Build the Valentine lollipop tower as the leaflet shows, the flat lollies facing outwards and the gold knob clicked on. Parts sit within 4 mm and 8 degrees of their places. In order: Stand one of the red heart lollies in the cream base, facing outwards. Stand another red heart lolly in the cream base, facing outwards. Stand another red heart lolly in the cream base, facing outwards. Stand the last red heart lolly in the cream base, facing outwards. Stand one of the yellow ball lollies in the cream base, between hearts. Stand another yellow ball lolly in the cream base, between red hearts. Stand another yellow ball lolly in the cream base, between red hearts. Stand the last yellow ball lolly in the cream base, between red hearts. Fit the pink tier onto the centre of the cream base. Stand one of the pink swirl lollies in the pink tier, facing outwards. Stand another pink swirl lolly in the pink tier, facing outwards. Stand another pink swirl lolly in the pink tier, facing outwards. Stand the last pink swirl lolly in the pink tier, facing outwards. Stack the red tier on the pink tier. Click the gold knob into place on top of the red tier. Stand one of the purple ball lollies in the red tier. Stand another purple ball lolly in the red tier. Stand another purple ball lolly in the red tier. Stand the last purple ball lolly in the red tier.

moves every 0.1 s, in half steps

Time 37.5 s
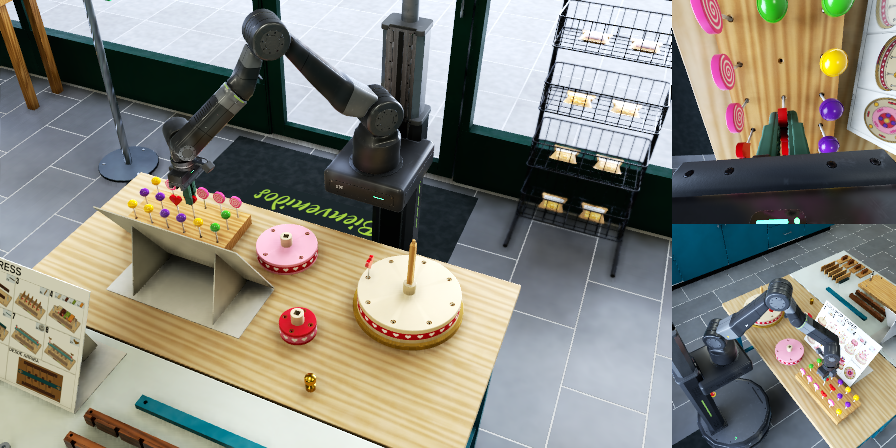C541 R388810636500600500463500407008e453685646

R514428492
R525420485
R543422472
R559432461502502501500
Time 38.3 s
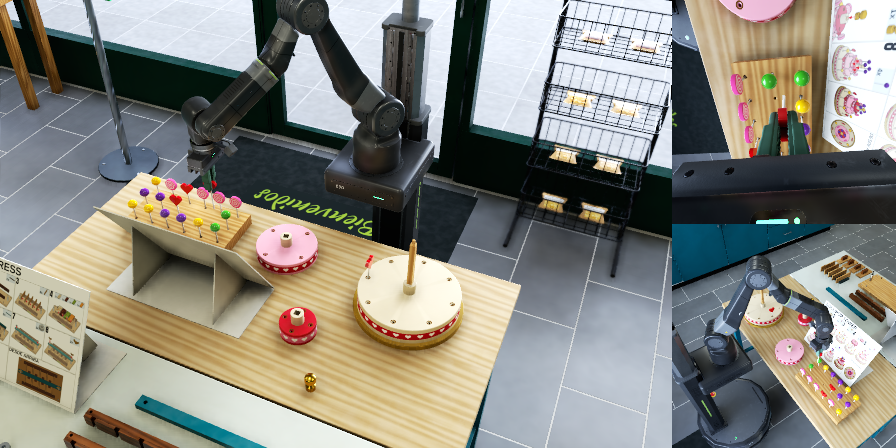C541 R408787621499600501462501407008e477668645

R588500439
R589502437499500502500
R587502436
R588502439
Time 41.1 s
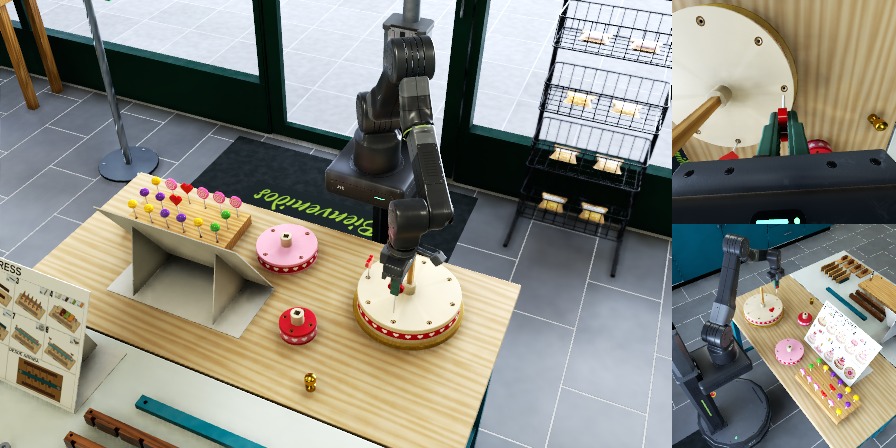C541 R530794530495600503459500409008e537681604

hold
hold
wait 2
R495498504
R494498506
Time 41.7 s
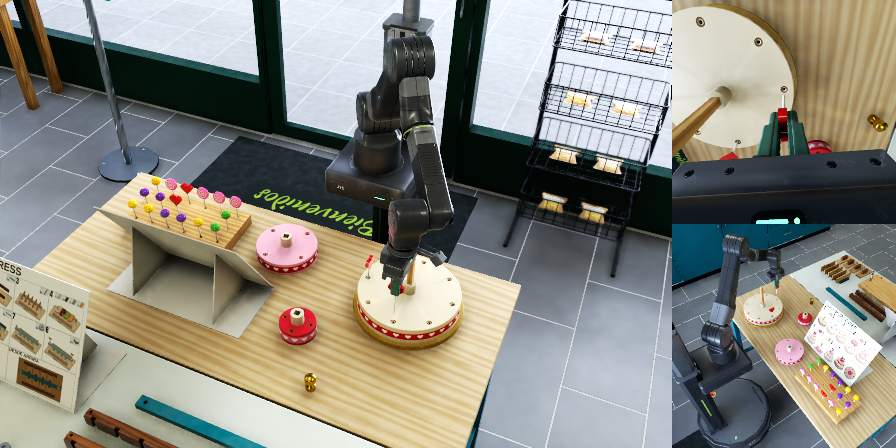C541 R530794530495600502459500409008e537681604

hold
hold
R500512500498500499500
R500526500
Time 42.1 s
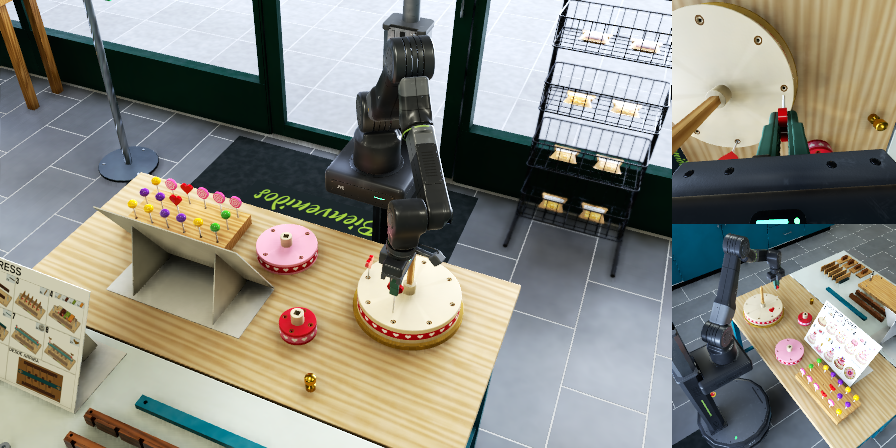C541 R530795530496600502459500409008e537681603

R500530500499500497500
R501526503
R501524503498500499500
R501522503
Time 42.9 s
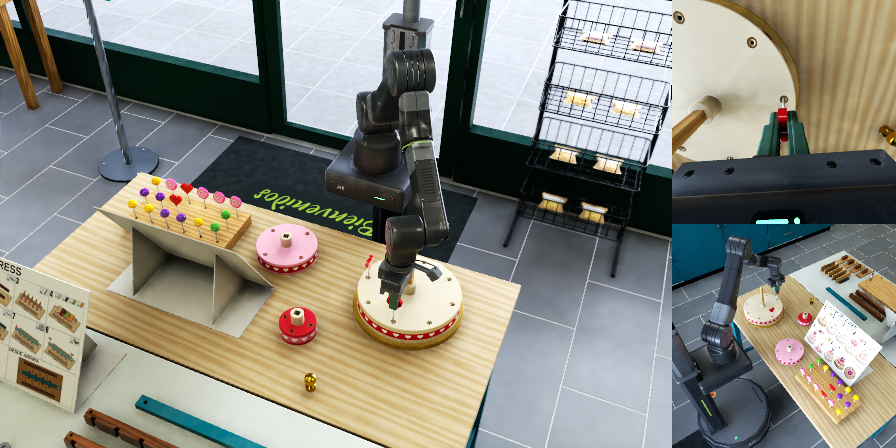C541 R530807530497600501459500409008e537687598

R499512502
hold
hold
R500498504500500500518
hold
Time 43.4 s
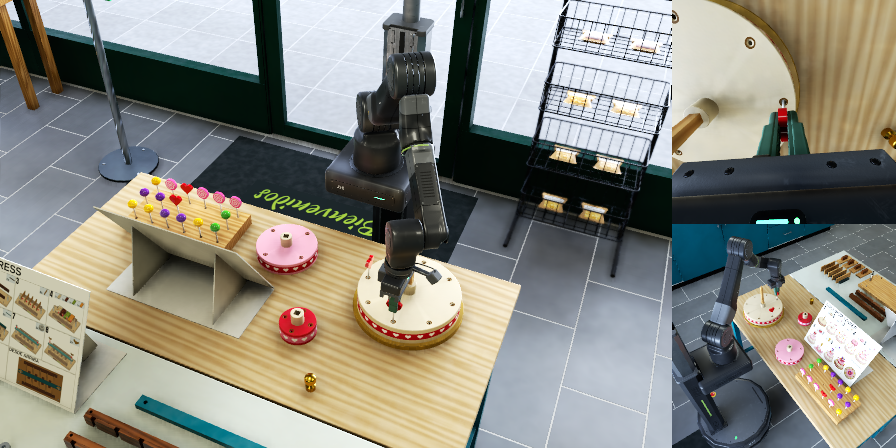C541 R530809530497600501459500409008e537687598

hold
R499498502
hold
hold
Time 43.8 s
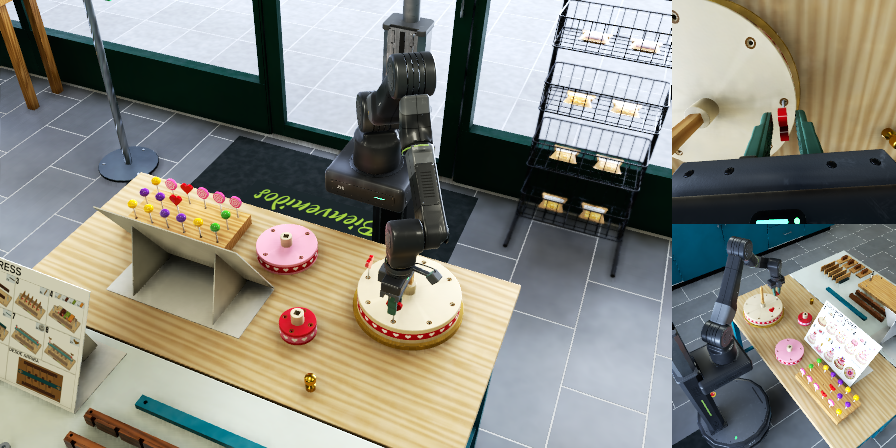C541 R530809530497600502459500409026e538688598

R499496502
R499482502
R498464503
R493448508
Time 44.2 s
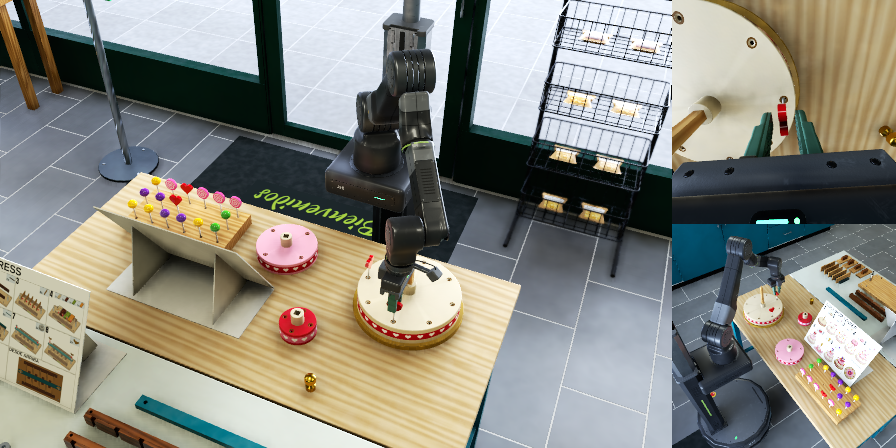C541 R530805530497600502459500409026e537686599

R482440515
R453454535
R429474553498500499500
R414490562
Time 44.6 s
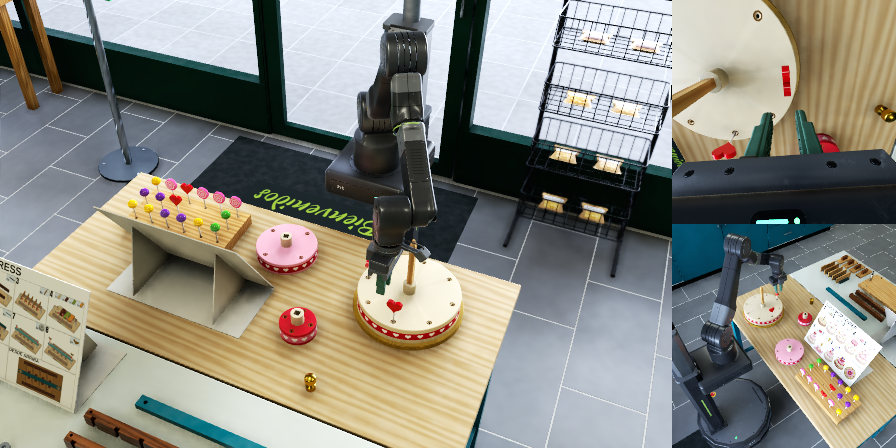C541 R521796537497600501459500409026e532678607

R412496566
R412500566
R413502564
R413502564501500498500
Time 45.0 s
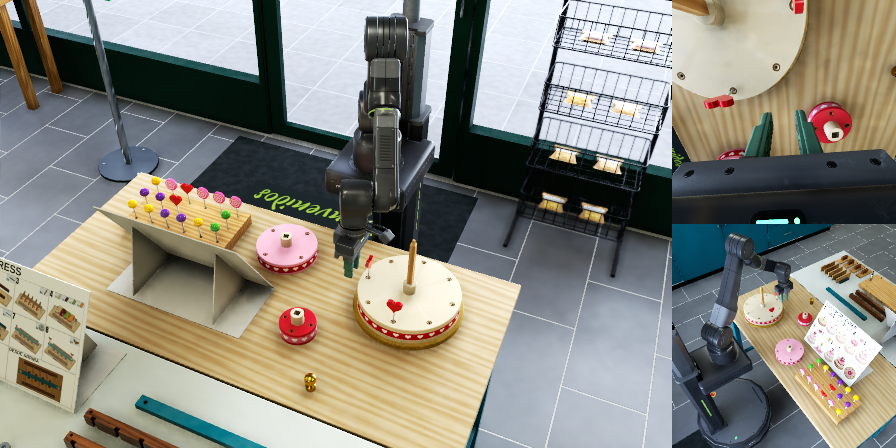C541 R502796550497600500460499409026e522672613

R413502564
R413502564
R413502564
R413502564499498502500
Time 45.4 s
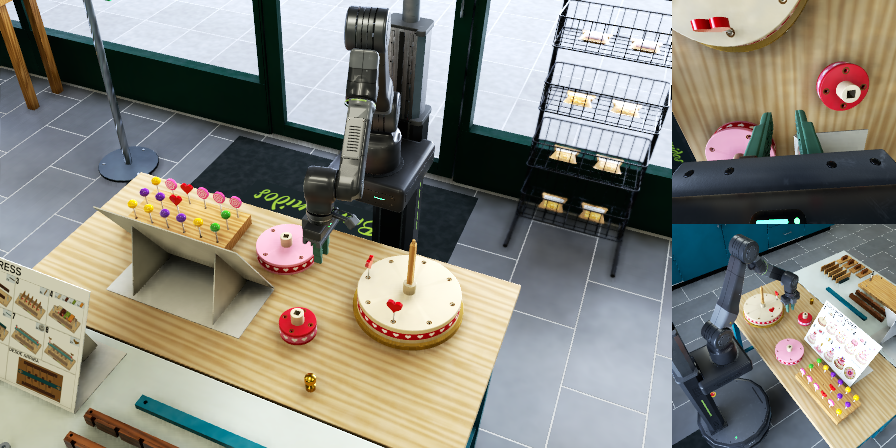C541 R483797564499600501460500409026e512669619

R413502564
R413502564
R413502564
R413502564
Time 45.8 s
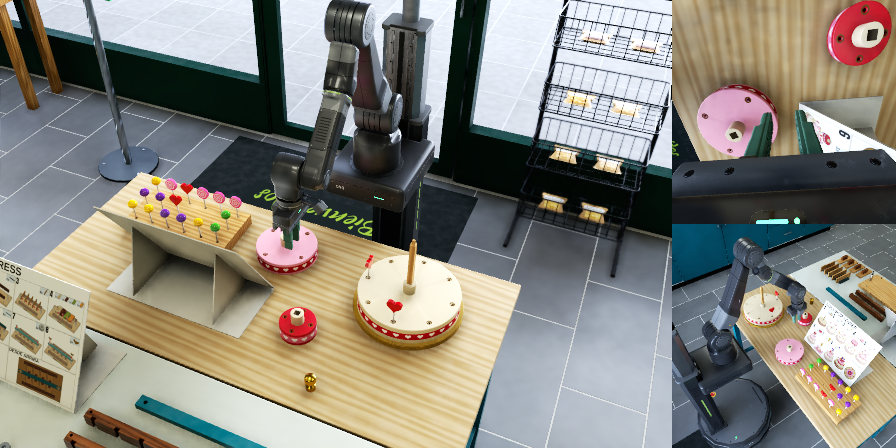C541 R464798578499600500460499408026e502668624

R413502564500500500500
R414502565
R414502565
R414502562
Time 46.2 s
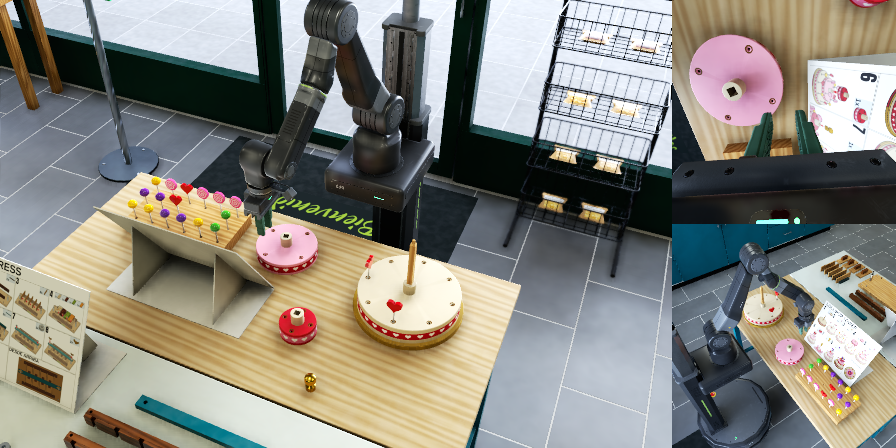C541 R445798592499600500460499408026e491668629

R414502562500498500500
R414502565
R414502565
R415502563
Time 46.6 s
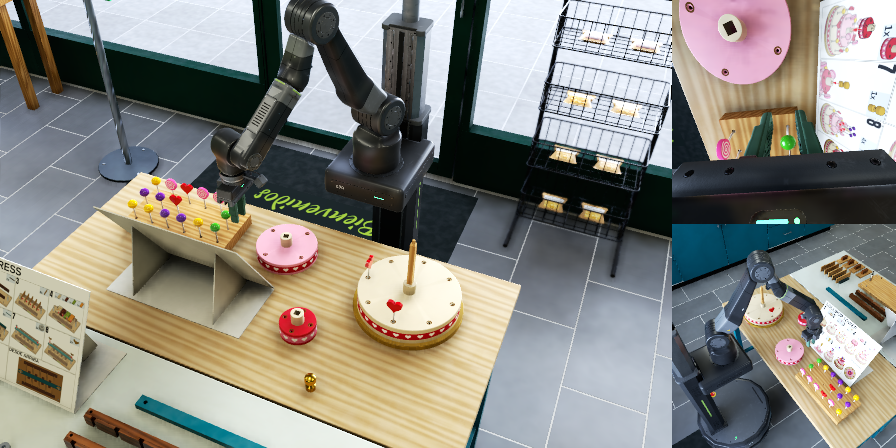C541 R426799605500600500461499408026e480671635

R415502563
R415502563
R414502562
R415502563500500500500
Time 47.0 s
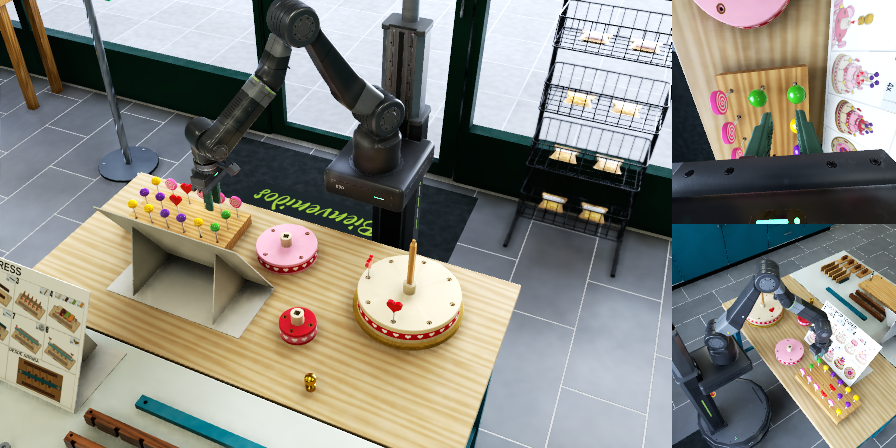C541 R409800617500600499461499408026e468675640

R415502563
R415502563
R416502562502498501500
R419504561
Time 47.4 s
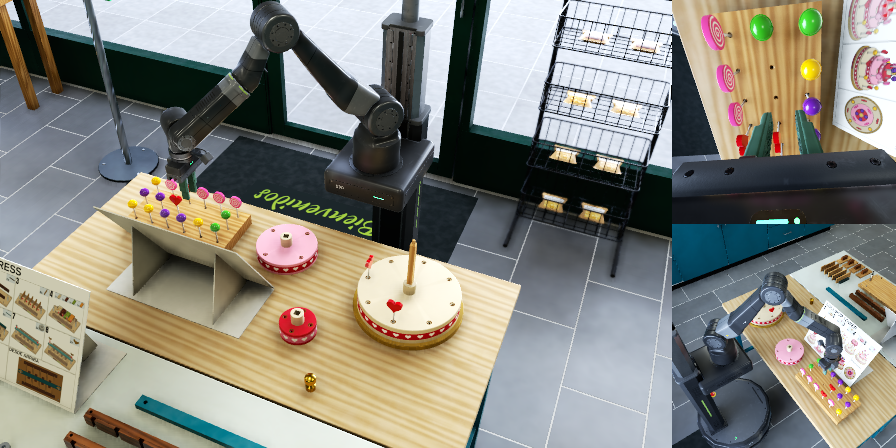C541 R390801631500600499462499408026e456681646

R427508556500500500500
R449516539
R473520521
R490514508
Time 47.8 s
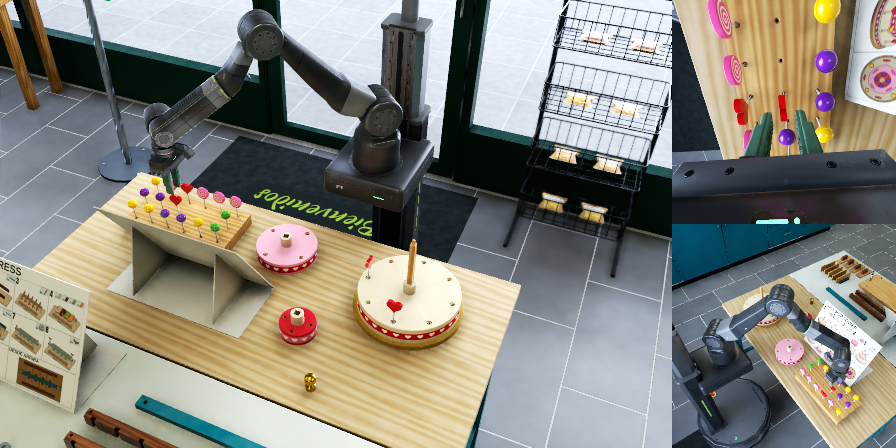C541 R375804641501600499462500408026e448688650

hold
hold
hold
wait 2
R507498500
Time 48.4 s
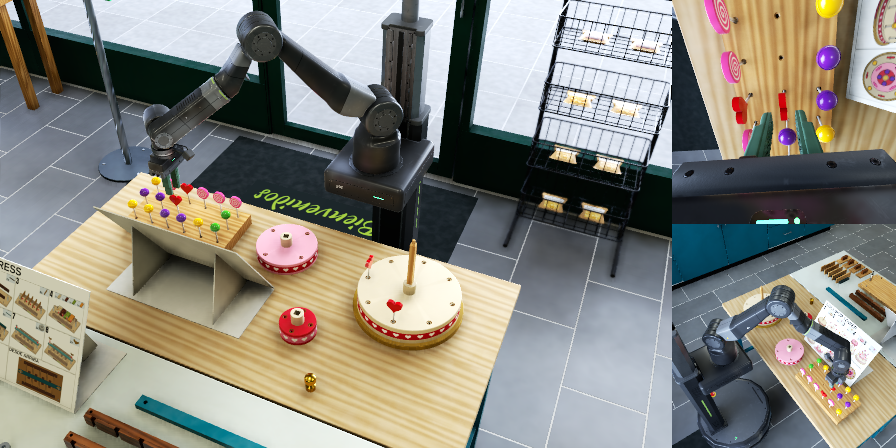C541 R375805642500600500462500408026e447689650

hold
hold
R503496499
hold
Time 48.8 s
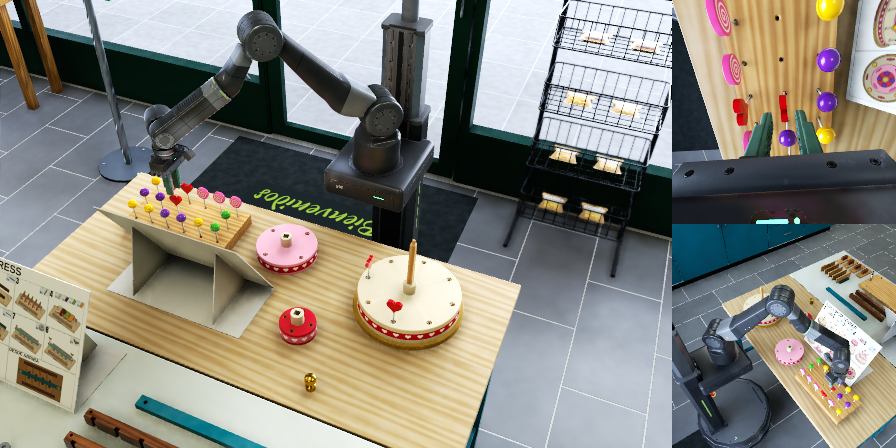C541 R376805641500600500462500408026e448689650

hold
R502508501
R501520498500498500500
R501532498
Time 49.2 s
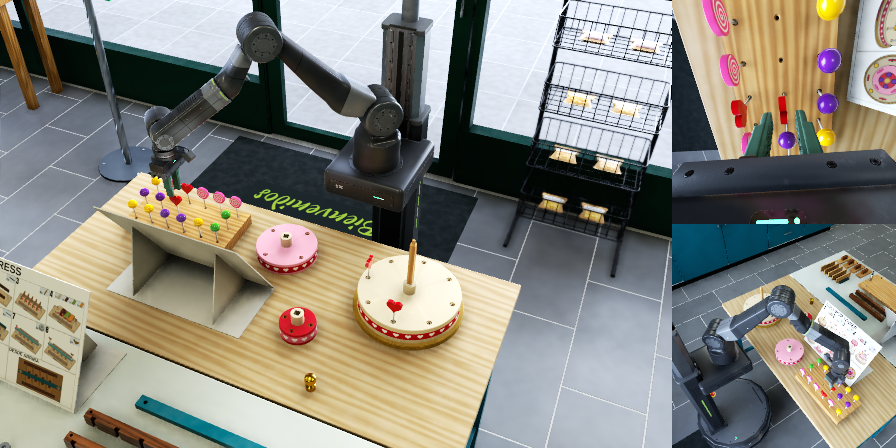C541 R376806641501600500462500407026e447690650

R501538498
R502536501502500501500
R502528501
R504518500
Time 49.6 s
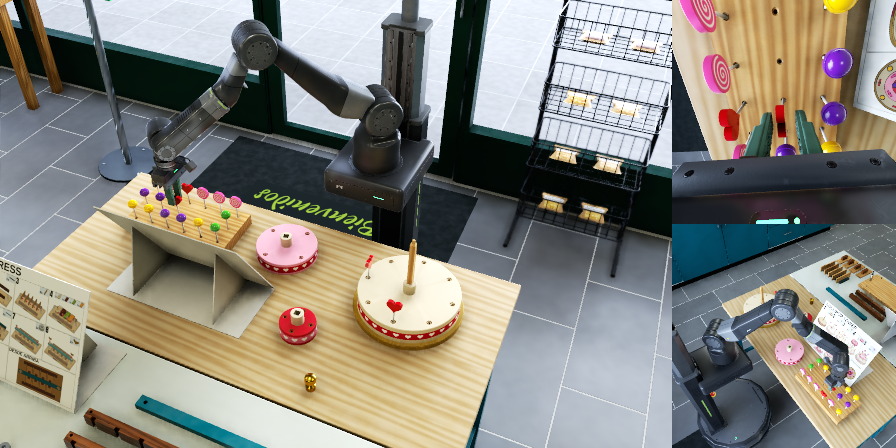C541 R375814641500600500463501407026e444694648

R502506501499500502500
hold
R502498501500500500474
hold
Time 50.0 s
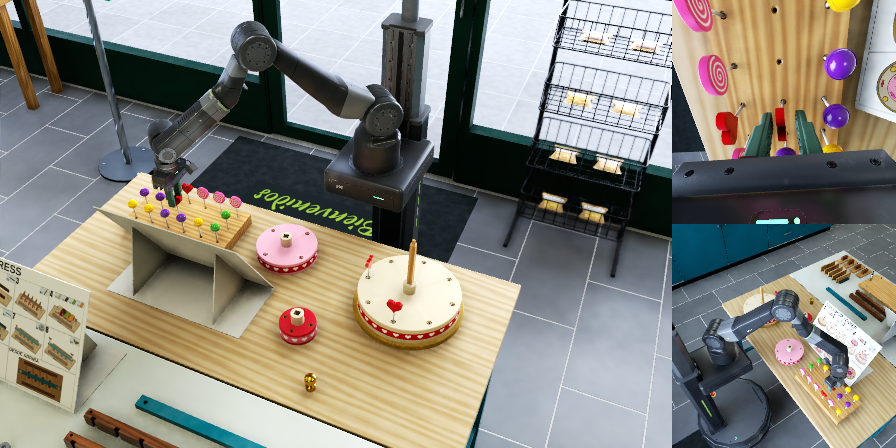C541 R375816641500600500463500407026e443694648

hold
hold
hold
hold
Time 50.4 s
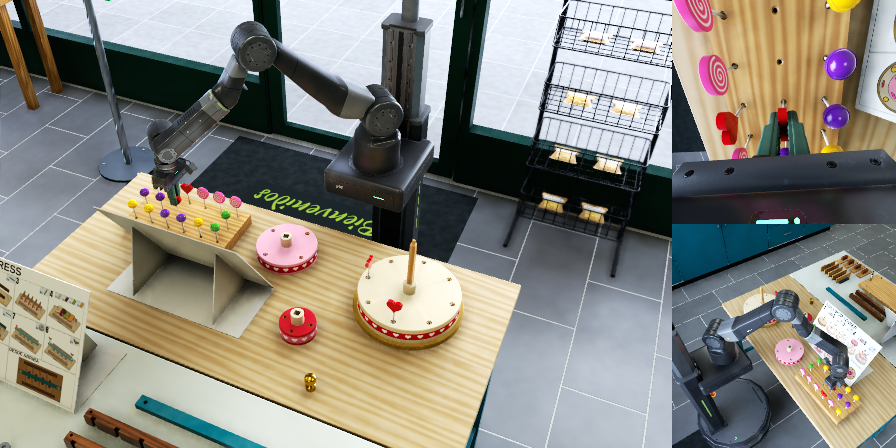C541 R375816641500600500463500407008e443695648

R503496499
R502484501
R502468501
R504450500
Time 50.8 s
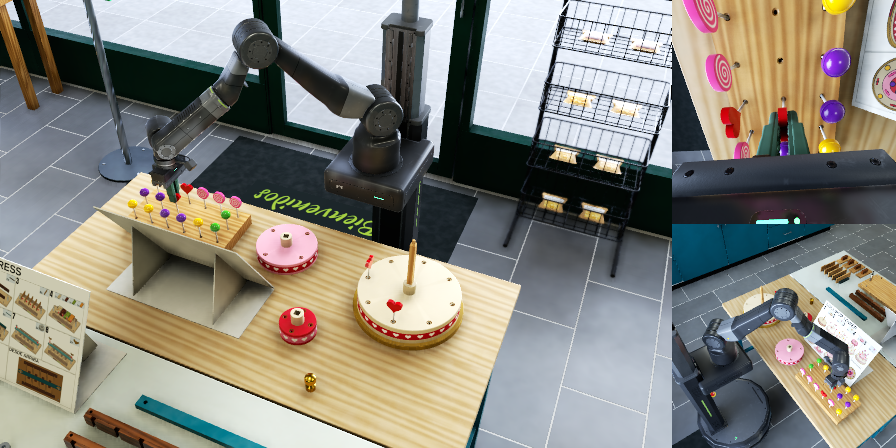C541 R375812641500600500463500407008e444693649

R507438500
R514426497
R527416493
R550418486
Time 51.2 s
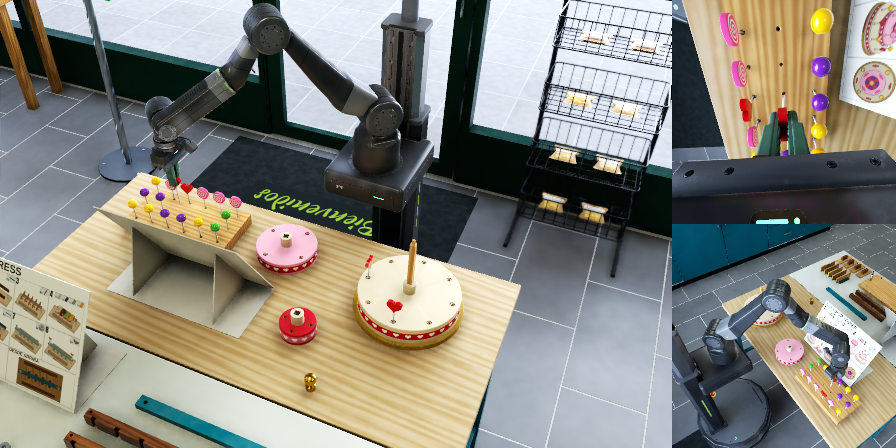C541 R379796640500600500463500407008e452684650

R573430479
R594452472500500500500
R603472468
R607488466500502500500
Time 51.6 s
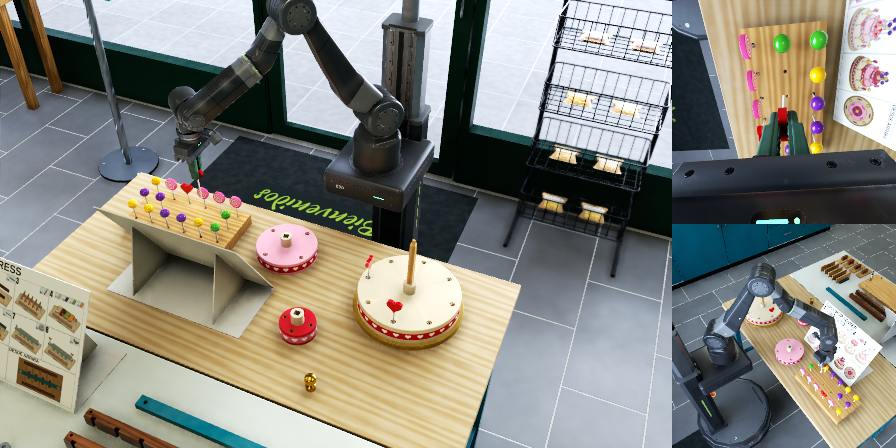C541 R399787633499600500462500407008e468671650

R608498467
R610502468500500500500
R608502467500500500500
R608502467
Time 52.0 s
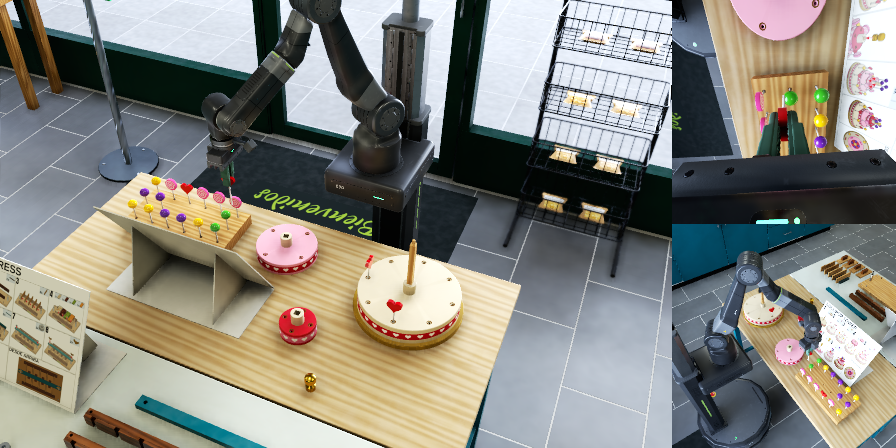C541 R422787626499600501462500408008e483664649

R609502465500500500500
R609502465
R608502467500502500500
R608502467
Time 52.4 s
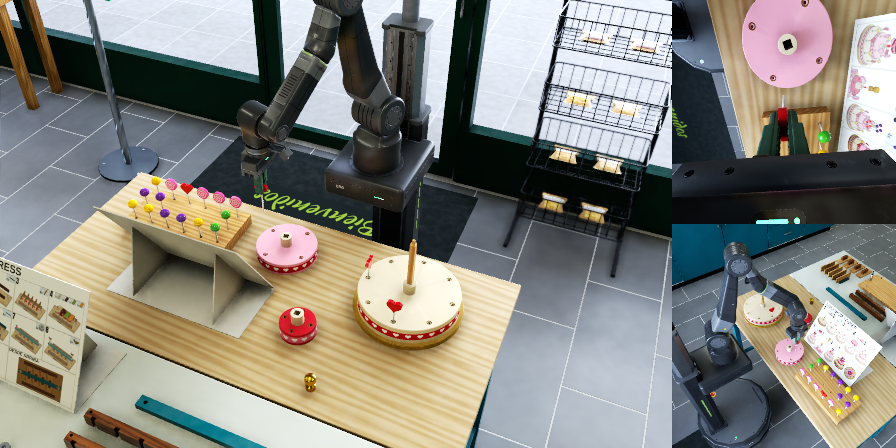C541 R446788618498600501461500408008e496659648

R608502467
R608502467
R609502465
R608502464500500500500
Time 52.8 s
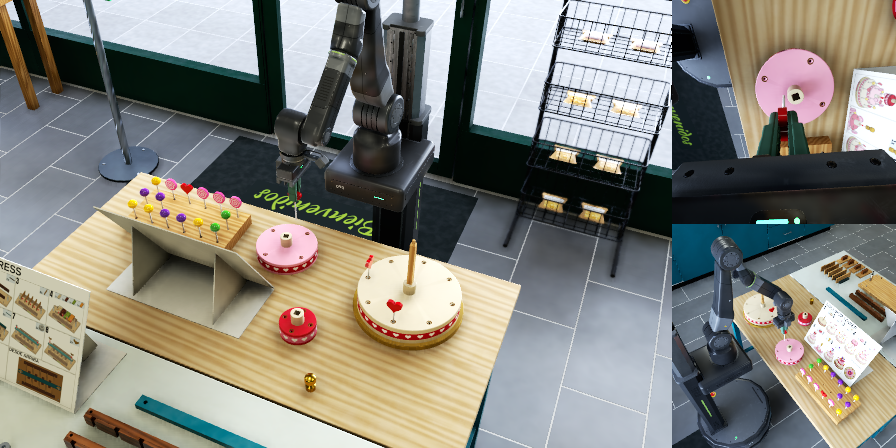C541 R466789612498600501461500408008e508656649

R607502466
R608502467498502499500
R608502464498502499500
R608504464
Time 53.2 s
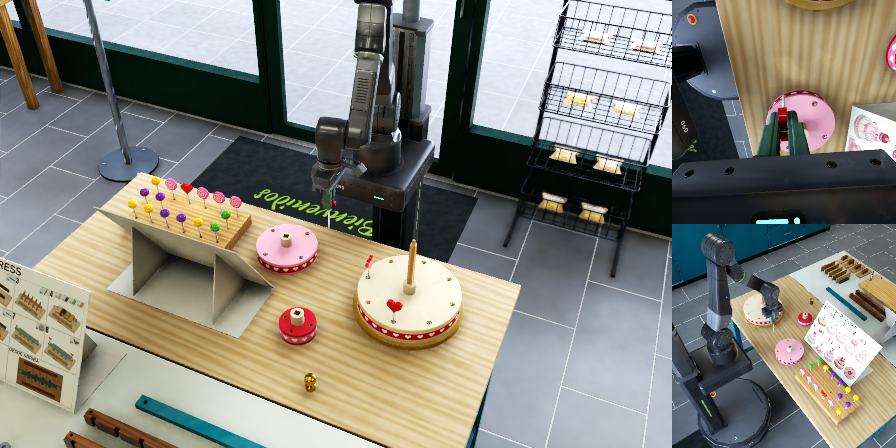C541 R492789603496600502460500408008e518655649

R608504464
R609502465
R608502464
R608502464
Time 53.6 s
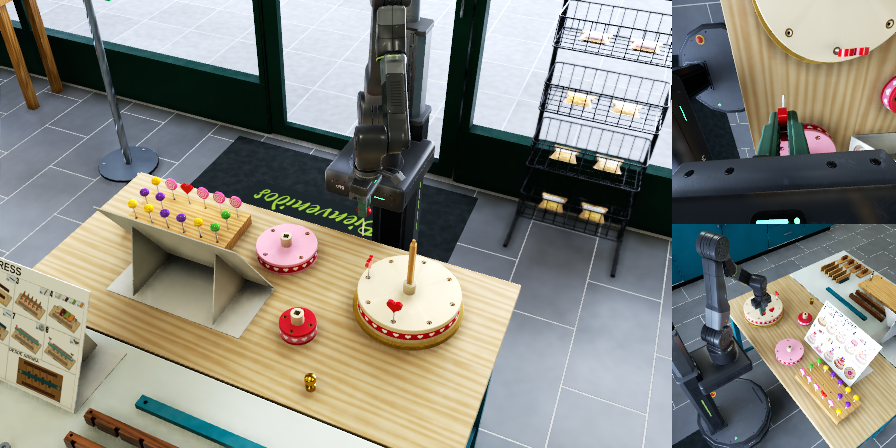C541 R516790596496600501460500408008e527656647

R608502464500502500500
R608502464
R608504464
R605504465
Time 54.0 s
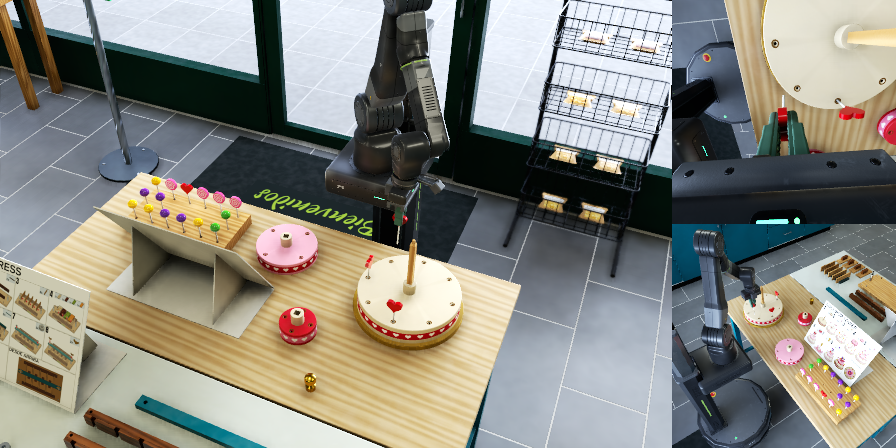C541 R539791588495600502460500409008e537658643

R601506467
R579510473
R552516482
R525512489
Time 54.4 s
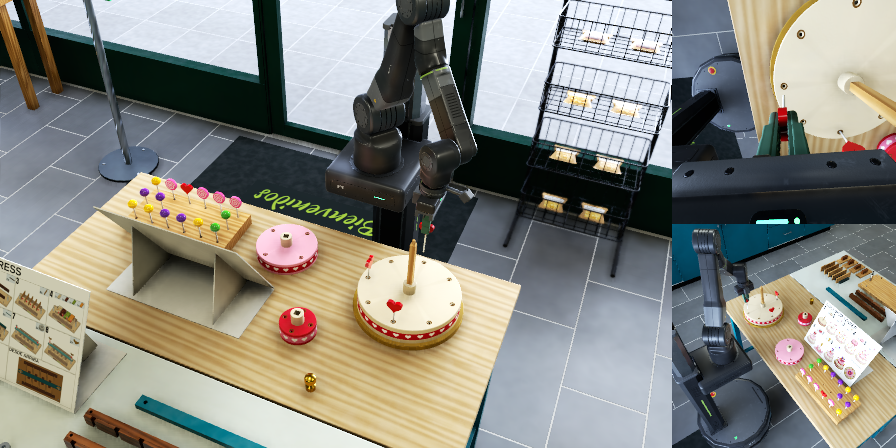C541 R553793584495600502460500409008e545661638

R508504495
R500500500
hold
hold
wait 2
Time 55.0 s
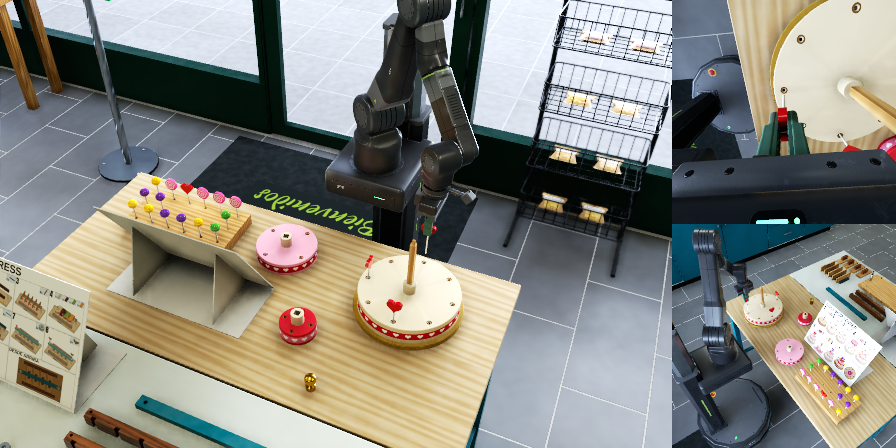C541 R555794583496600502460500409008e546661637

R495500501
hold
hold
hold
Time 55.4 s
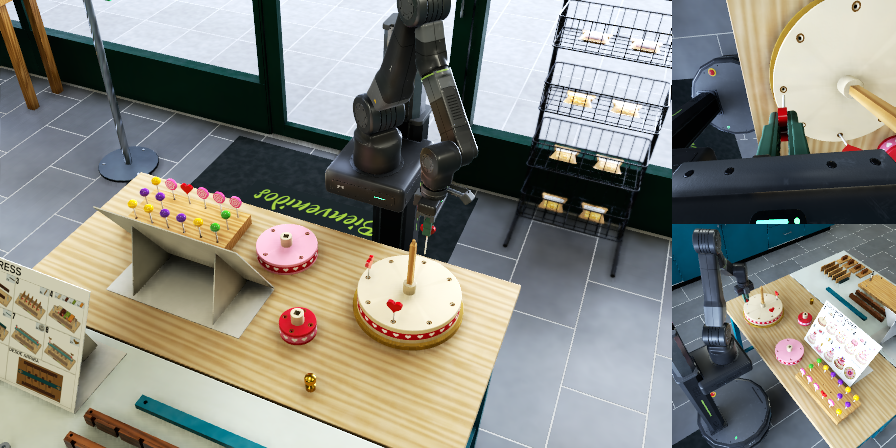C541 R554794583496600502460500409008e546661637

R496512502
R496526502500502500500
R498530503
R499528502
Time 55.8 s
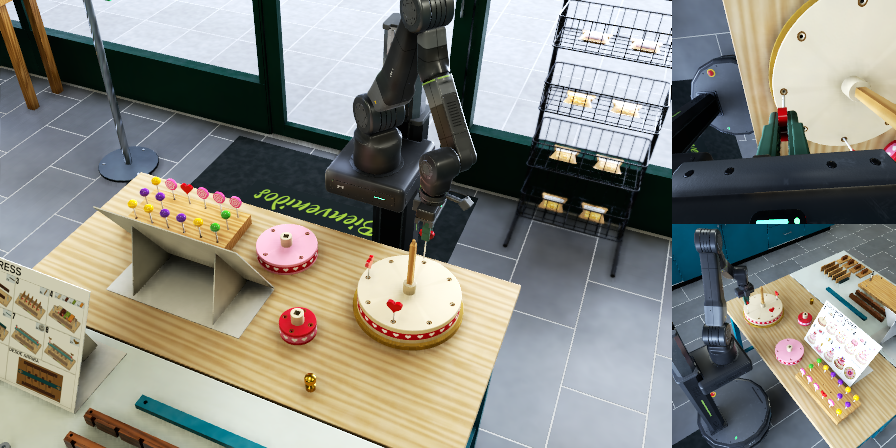C541 R554799583496600502459500409008e548663633

R499524502
R497524501
R499524502
R498524503
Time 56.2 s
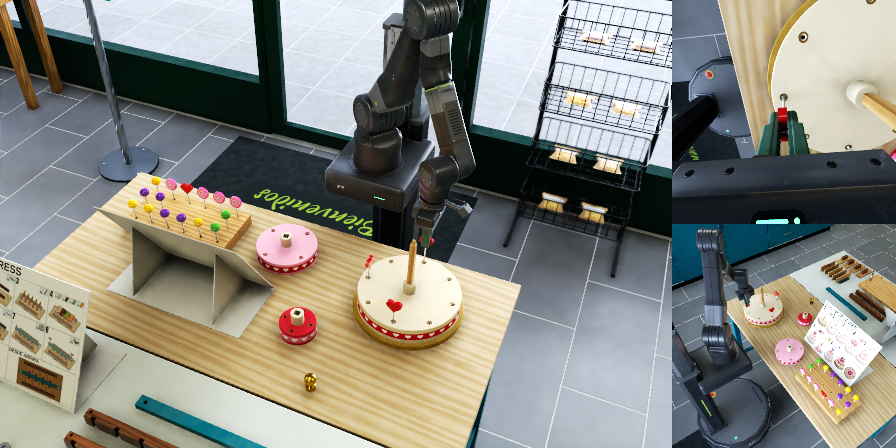C541 R554805583496600502459500409008e550666629

R496524502
R496522502
R496514502
R498504503500500500500
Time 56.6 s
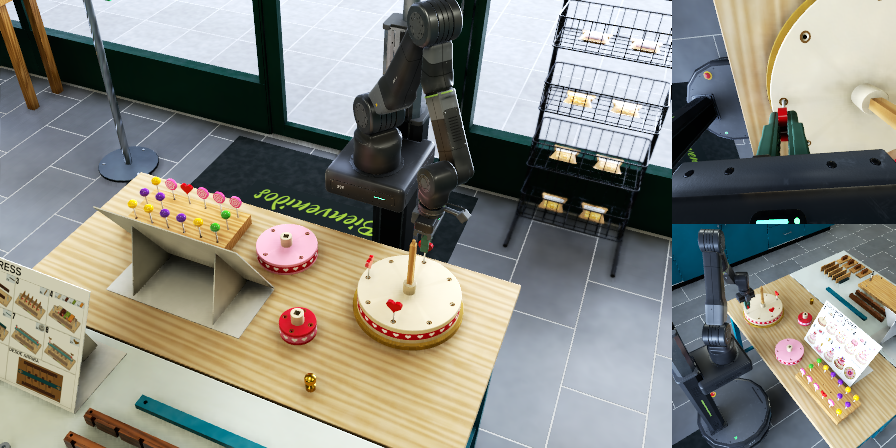C541 R554809583497600501459500409008e552668625

hold
hold
R499498502502500501518
hold
hold
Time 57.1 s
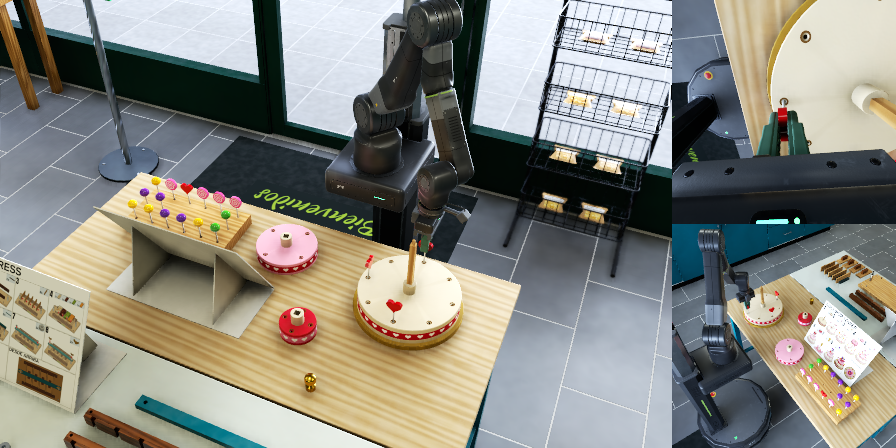C541 R554809583497600502459500409008e552668625

hold
hold
hold
R499490502
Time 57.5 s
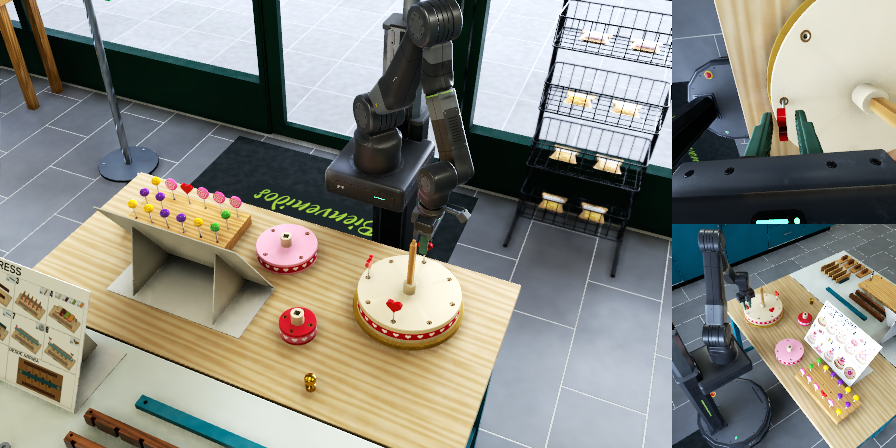C541 R554809583496600502459500409026e552668625

R499474502
R491456504
R480444509
R458450519
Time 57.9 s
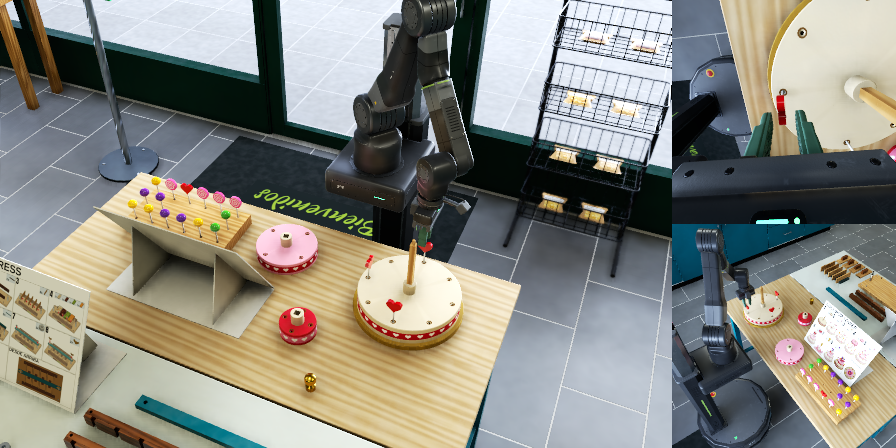C541 R552800584496600502459500409026e547664632

R425466532
R404484540
R396494545500498500500
R396500545
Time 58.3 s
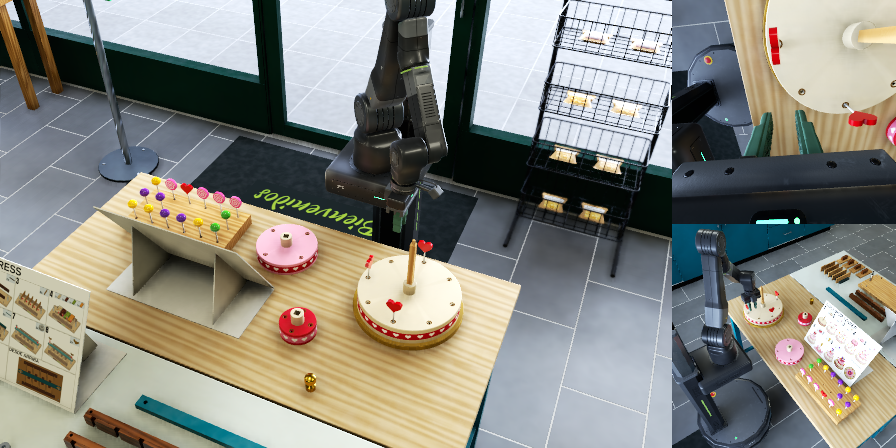C541 R533796592497600502459500409026e537659640

R394502544
R395504542500500500500
R395504542
R394504544
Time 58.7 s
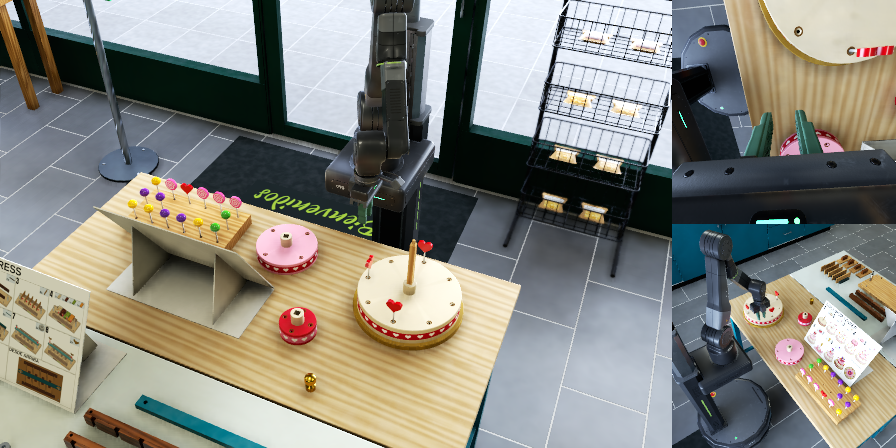C541 R511797601498600502460501409026e526657642

R396504545499498502500
R397504543
R394504544
R394504544
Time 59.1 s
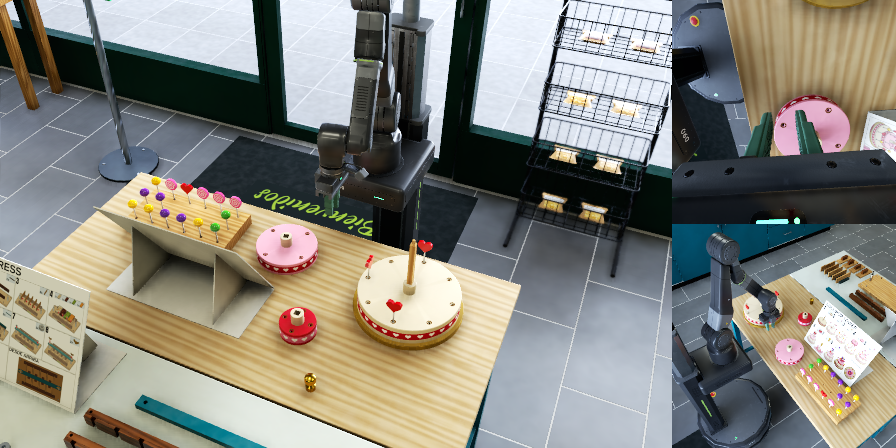C541 R489797611498600501460500408026e516657644

R395504542500500500500
R395504542
R394504544
R396502545501498503500
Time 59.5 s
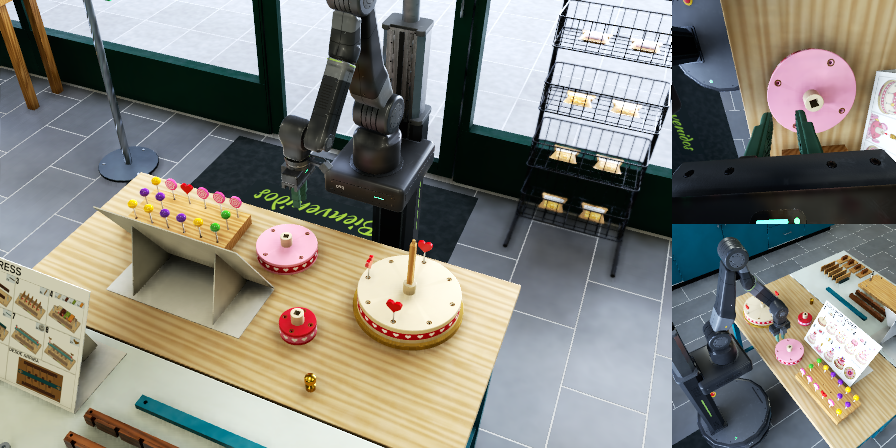C541 R466798620499600501460500408026e503658645

R394502544
R395504542
R395504542502500501500
R395504542
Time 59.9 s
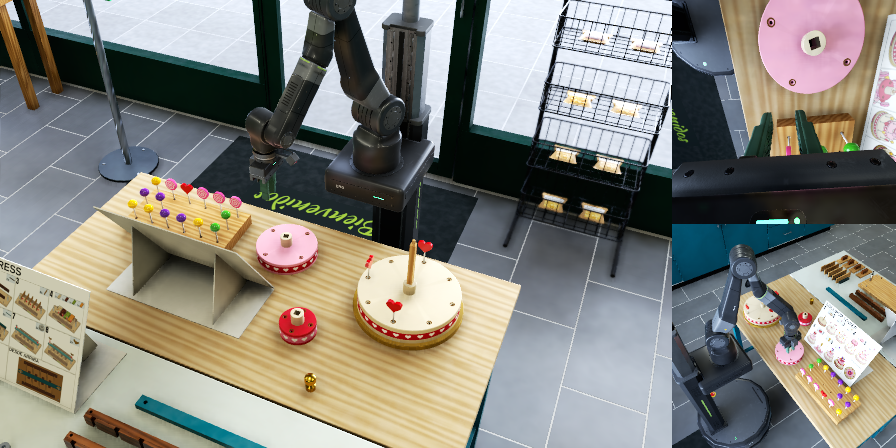C541 R444799629499600500461500408026e490662647

R394504544
R394504544500498500500
R395504542
R397504543
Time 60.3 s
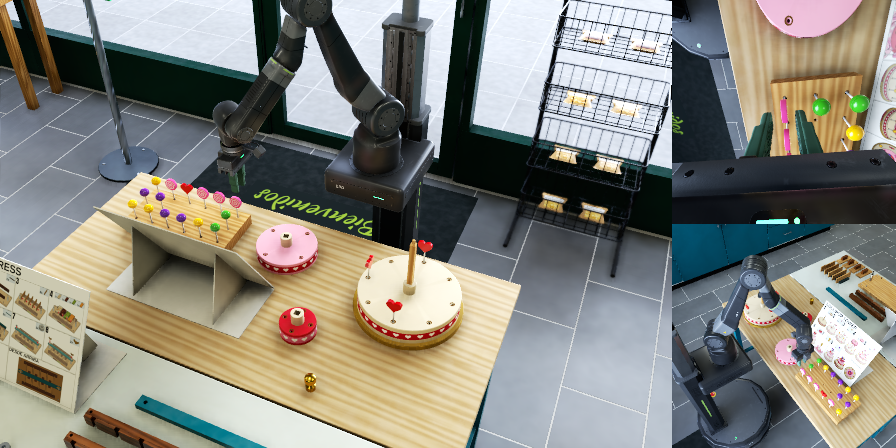C541 R424800638500600500462500408026e476667650

R397502543
R397502543
R400502543
R403504542
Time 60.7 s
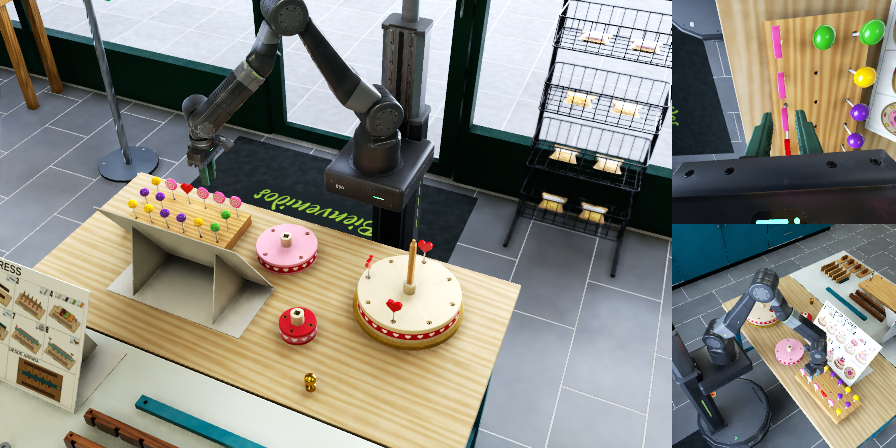C541 R399801648500600500462500408026e462674654

R405506541500498500500
R424514534
R452522522
R478518510
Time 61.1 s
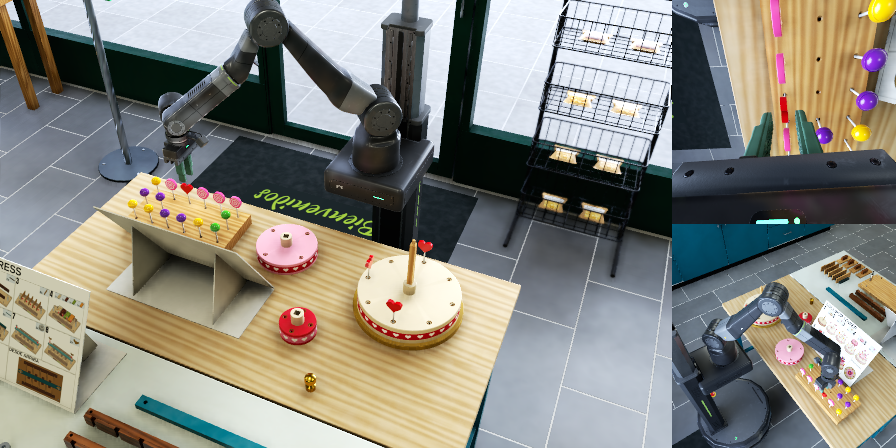C541 R382804655501600500463500407026e451683657

R493508503
hold
hold
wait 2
R504498500
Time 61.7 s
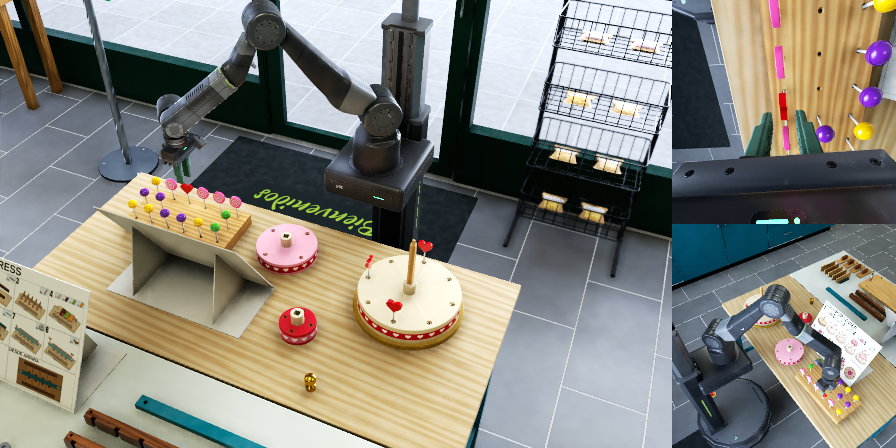C541 R381805656500600500463500407026e450684657

R507496500
hold
hold
hold
